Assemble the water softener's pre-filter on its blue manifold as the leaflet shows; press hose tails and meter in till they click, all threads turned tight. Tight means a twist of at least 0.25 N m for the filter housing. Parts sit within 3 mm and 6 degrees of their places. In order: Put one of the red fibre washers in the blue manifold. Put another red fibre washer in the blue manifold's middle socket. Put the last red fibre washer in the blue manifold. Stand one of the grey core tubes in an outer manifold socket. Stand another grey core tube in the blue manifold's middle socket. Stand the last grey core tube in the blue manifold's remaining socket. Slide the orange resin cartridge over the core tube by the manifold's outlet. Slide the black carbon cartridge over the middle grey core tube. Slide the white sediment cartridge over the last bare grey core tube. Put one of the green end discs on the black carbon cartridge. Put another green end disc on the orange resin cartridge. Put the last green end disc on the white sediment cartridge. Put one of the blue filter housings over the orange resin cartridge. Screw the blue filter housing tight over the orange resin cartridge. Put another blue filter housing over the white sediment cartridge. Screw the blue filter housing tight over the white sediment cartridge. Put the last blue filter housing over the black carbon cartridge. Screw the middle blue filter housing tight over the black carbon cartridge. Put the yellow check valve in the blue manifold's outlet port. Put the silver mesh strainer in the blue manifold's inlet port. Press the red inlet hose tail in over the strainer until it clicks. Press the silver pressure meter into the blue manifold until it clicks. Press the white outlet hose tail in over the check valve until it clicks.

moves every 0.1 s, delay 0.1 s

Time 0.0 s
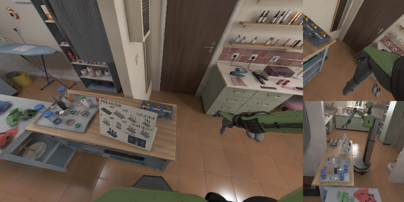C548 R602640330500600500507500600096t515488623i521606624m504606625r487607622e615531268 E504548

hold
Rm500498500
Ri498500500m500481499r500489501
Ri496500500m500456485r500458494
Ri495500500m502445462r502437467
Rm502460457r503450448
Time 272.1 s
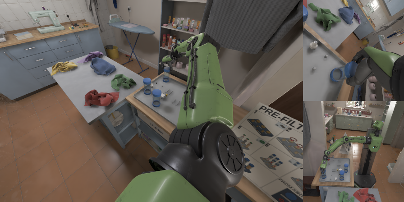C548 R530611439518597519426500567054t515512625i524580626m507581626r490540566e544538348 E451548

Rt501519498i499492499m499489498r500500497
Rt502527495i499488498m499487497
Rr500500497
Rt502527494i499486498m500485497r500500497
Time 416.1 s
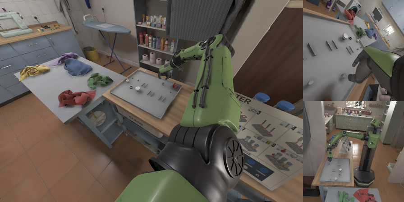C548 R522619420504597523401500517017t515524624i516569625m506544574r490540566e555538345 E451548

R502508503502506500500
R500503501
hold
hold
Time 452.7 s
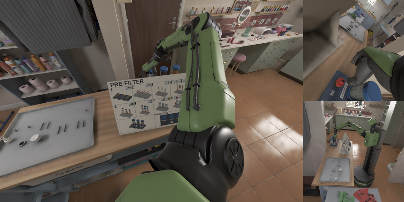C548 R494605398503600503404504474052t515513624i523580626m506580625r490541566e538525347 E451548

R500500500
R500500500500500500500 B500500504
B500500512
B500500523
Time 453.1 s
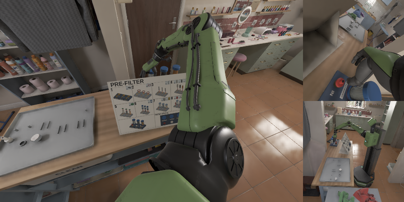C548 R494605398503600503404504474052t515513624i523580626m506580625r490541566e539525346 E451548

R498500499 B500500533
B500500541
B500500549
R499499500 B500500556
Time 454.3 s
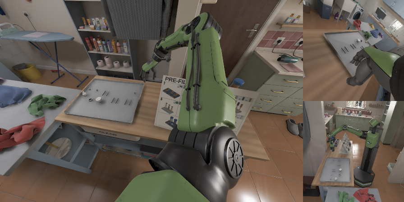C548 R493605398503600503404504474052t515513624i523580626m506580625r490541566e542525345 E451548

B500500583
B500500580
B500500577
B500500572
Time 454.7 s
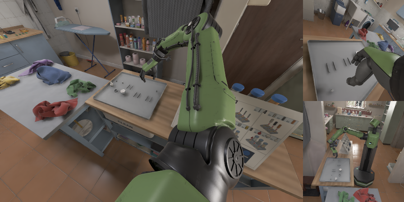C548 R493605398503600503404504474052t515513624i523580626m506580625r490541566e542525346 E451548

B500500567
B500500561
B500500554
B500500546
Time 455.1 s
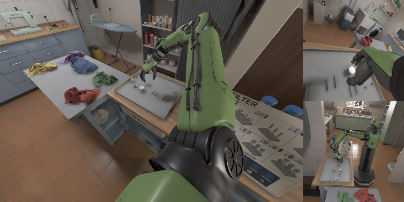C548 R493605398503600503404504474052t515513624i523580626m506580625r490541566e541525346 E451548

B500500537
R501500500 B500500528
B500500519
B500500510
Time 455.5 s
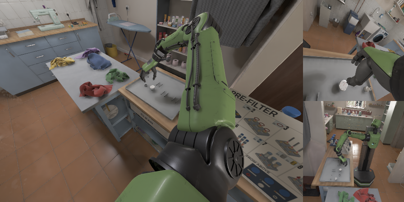C548 R493605398503600503404504474052t515513624i523580626m506580625r490541566e538525347 E451548

R502500500
hold
hold
R499499500
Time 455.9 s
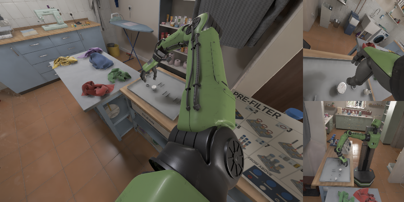C548 R494606398503600503404504474052t515513624i523580626m506580625r490541566e538525347 E451548

hold
hold
R501502501501500500500
R507511505504501502500
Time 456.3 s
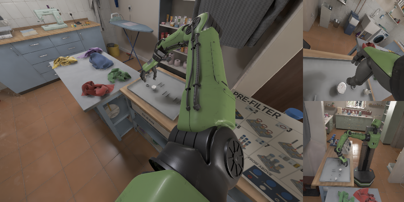C548 R494605398503600503404504474052t515513624i523580626m506580625r490541566e538525347 E451548

R514521509508501504500
R518526512512501506500
R518527512513502506500
R512524509511504504500
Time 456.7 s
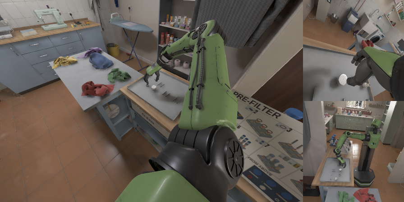C548 R499614403497599516403501476052t515513624i523580626m506580625r490541566e544529346 E451548

R506519504507506502500
R502511502504505501500
R500505500
R500501500
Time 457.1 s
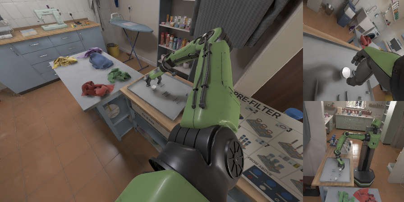C548 R502621405495597525402500482052t515513624i523580626m506580625r490541566e551534345 E451548

hold
hold
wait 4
R499507500500506500500
R499513501500513500500
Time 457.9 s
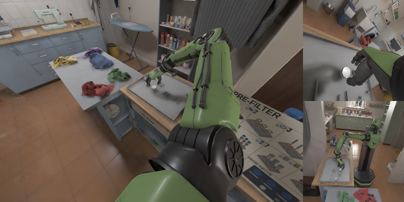C548 R502621405496597526401500483052t515513624i523580626m506580625r490541566e551534345 E451548

R499517501500516500500
R499516500500516500500
R499515500500515500500
R499512500500513500500
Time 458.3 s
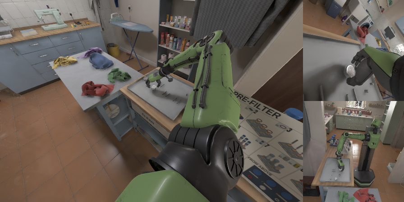C548 R502628405501597526400500506052t515513624i523580626m506580625r490541566e553536345 E451548

R499507500500508500500
hold
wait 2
Rt500509500i500492500m500491500
Rt500513500i500488500m500488500
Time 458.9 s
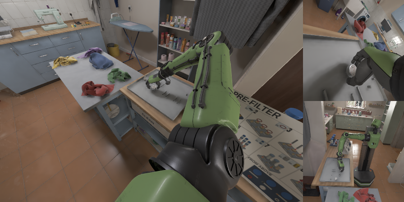C548 R502631405504597525401500516052t515513624i523580626m506580625r490541566e553536345 E451548

Rt500512500i500488500m500488500
Rt500504500i500495500m500496500
Rt501506499i500498499m500498499r500500499
Rt502514496i499495498m500495497r500500497
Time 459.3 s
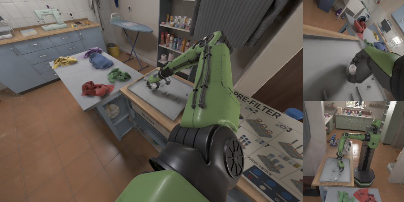C548 R502631405504597525401500515035t514521625i524570626m506570626r490541566e553536345 E451548

Rt502520494i499492497m499492496
Rt502518495r500500497
Rt502520495i499489498m500490497r500500497
hold
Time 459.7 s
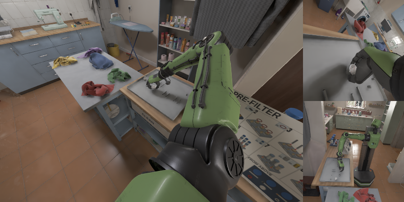C548 R502631405504597525401500515033t515523624i524571625m506570625r490541563e553536345 E451548

Rr500500497
hold
Rt501520495r500501497
R500497500500497500500
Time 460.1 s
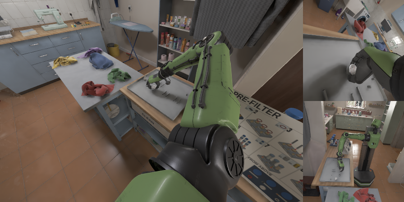C548 R502631405504597525401500515033t515523624i524570625m507570625r490541559e553536345 E451548

R500492500500491500500
R499486499499487500500m499490497r500501499
R498481498496486500500
R495477496493488500500
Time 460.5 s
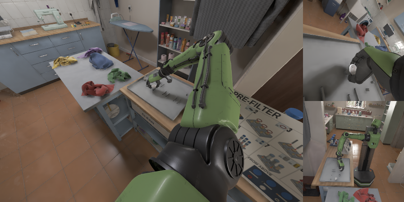C548 R502628405501597525400500505033t514523624i524570625m507570625r490542557e552536345 E451548

R491473492490490500500
R489472490489492499500
R490474491491493499500
R493481494494495499500
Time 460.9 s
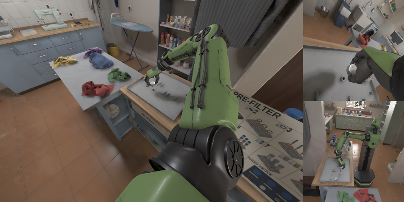C548 R498617402498599513401500489033t514523624i524570625m506570625r490542557e547531346 E451548

hold
R500498499
hold
Rt503520495i498489497r499501499
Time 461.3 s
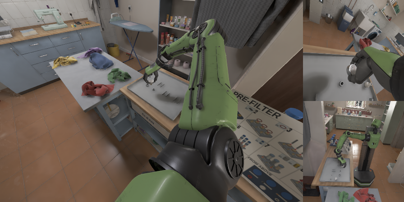C548 R497612400499600507401500484033t514523624i524570625m506570625r490542557e544529346 E451548

R500497500
R500491500e500491500
R500482499e500482500
R500476499e500476500
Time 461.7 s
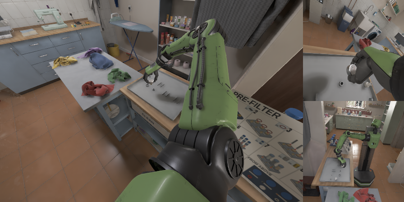C548 R497612400499600507401500485033t515522624i523570625m506570625r489543556e544527346 E451548

R500476499e500477500
R500479499e500479500
R500487499e500486500
hold
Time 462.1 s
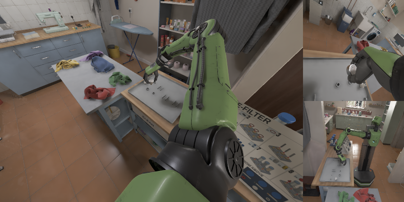C548 R497612400499600507401500485033t515522624i523570625m506570625r489543556e544529346 E451548

hold
hold
hold
hold
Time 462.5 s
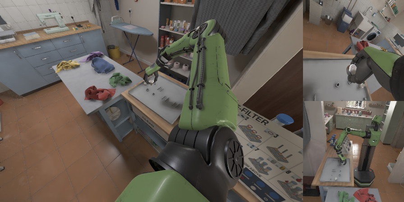C548 R497613400499600507401500485033t515522624i523570625m506570625r489543556e545529346 E451548

B500500499
B500500493
B500500483
B500500473
R502500500 B500500464
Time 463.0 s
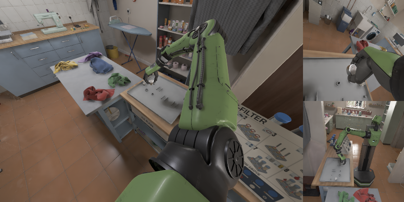C548 R497613400499600507401500485033t515522624i523570625m506570625r489543556e545529346 E451548

B500500456
Rt501520495 B500500448
R501499500 B500500441
B500500434
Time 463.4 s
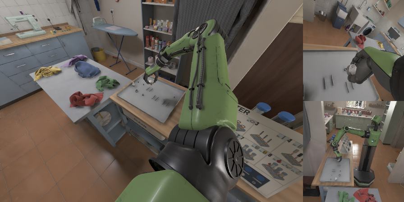C548 R497613400499600507401500485033t515522624i523570625m506570625r489543556e548529345 E451548

B500500429
B500500424
B500500421
R500499500 B500500418
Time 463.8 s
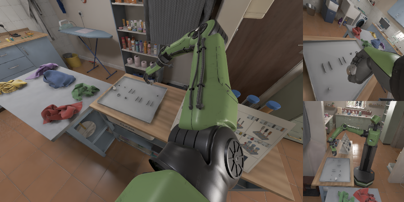C548 R497613400499600507401500485033t514522624i523570625m506570625r489543556e548529345 E451548

B500500417
B500500416
B500500417
B500500418
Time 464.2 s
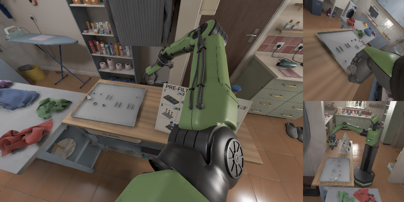C548 R497613401499600507401500485033t514522624i523570625m506570625r489543556e545529346 E451548

B500500421
B500500425
B500500430
B500500436
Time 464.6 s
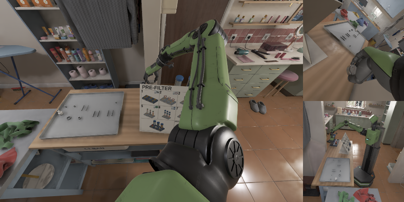C548 R497613401499600507401500485033t514522624i523570625m506570625r489543556e545529346 E451548

B500500443
B500500450
R498500499 B500500458
B500500467
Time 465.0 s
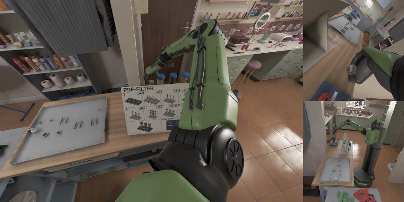C548 R497613401499600507401500485033t514522624i523570625m506570625r489543556e545529346 E451548

B500500476
B500500485
R498499500
hold
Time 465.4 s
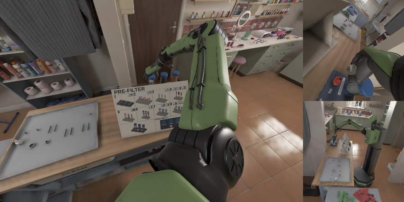C548 R497613400499600507401500485033t514522624i523570625m506570625r489543556e545529346 E451548

hold
hold
hold
R502500500
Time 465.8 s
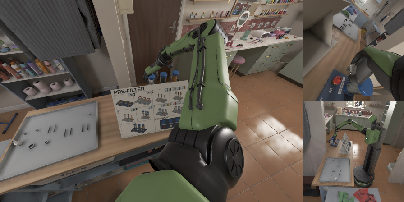C548 R497612400499600507401500485033t514522624i523570625m506570625r489543556e544529346 E451548

R514502503500498501500
R528504506501496503500
R536506509503495503500
R538508510505495503500
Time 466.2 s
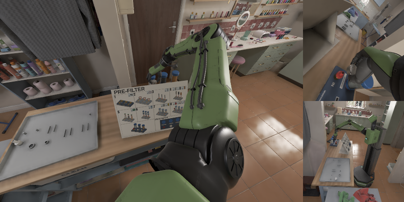C548 R505614402496600509402498481033t514522624i523570625m506570625r489543556e548531346 E451548

R536516507506496501500
R534523503506497500500
R532526500507497500500
R529526500507497500500
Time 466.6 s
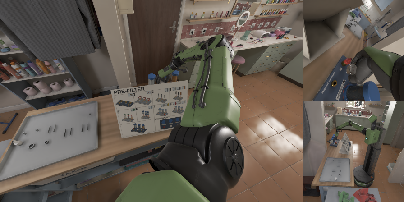C548 R520621405493598517403498475033t514522624i523570625m506570625r489543556e555539345 E451548

R520524499506500499500
R510520499504503499500
R503512500503503500500
hold
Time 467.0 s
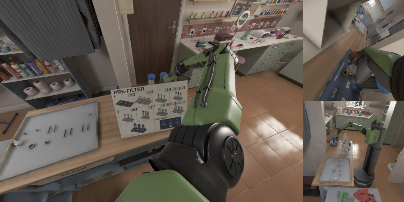C548 R527631405494597525403500476033t514522624i523570625m506570625r489543556e561545343 E451548

R500501500500501500500
hold
hold
R499499500
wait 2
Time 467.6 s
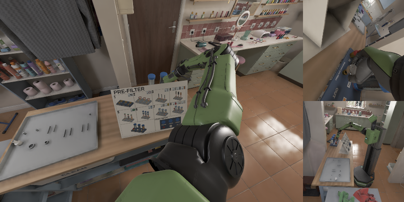C548 R527631405494597525403500477033t514522624i523570625m506570625r489543556e561545343 E451548

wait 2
R500502500500503501500
R500504500499507502500
R500506499499507501500
R500506499500506500500
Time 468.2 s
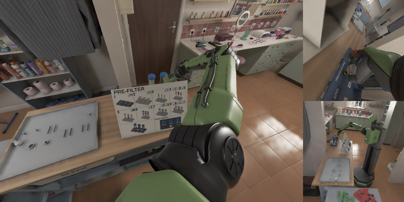C548 R527632405494597525401498483033t514522624i523570625m506570625r489543556e563546342 E451548

R499506500500505500500
R499506500500504500500
R500504500500503500500
R500501500
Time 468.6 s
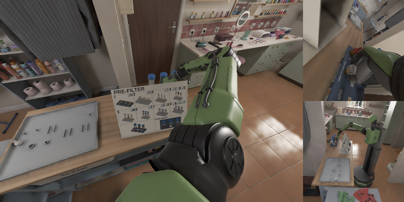C548 R527635405496597525401498489033t514522624i523570625m506570625r489543556e563546342 E451548

hold
hold
R499504499500503500500t503530491i498484496m500486496
R499508499500507500500t505537486i498480494m500482493
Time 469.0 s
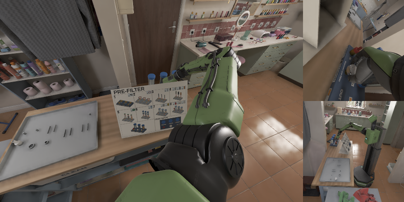C548 R527635405496597525400498491033t514522624i523570625m506570625r489543556e564547341 E451548

R500510500500509500500t505538485
R500513500500509500500t506539485i498480494m499482493
R500513500500506500500m499481493
R501512500
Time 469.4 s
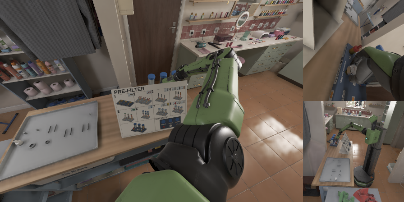C548 R526637407499597526400498501031t511522624i524568625m507569624r489543556e565547342 E451548

R502512500499501500500
hold
R502510500499500500500t508537487i498484495m499484494
R502506500499496500500t507529491i498488497m499488496
R502502500499492500500t506524494i498491498m499490497
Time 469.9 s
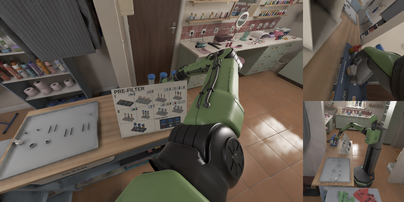C548 R526637407499597526400498503031t511521624i524567624m507568624r489543556e565548343 E451548

R502498500499491500500t505520496i498493499m499492498
R502494500500492500500t503518497i499494499m500494499
R501494500500494500500t501515497
R501495499t500513498i499493499m500494498
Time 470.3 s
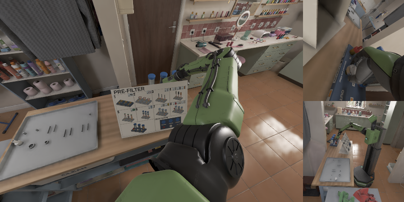C548 R527636405496597525400498492033t514521624i524569626m506569625r489543556e564547341 E451548

Rt498511497i499493498
Rt498510498i499492498
hold
Rt498509498i499493498
